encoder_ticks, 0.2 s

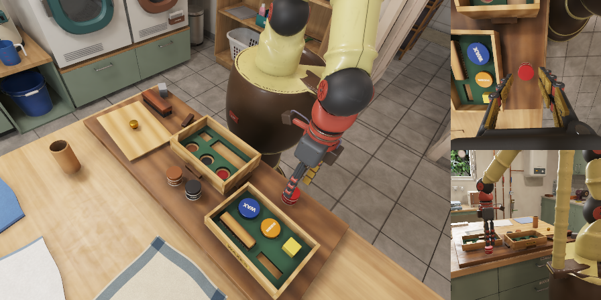R joints -57 8 34 97 0 41 -48, 318 435 983, 0 0 -100, -97 -25 0, 57. Torso joints 254. Camera 693 616 1505, -40 -52 -76, -84 53 8
1405,2140,2432,3148,2045,2518,1506,57,254

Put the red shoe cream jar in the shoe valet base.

1406,2140,2433,3148,2047,2517,1504,57,254
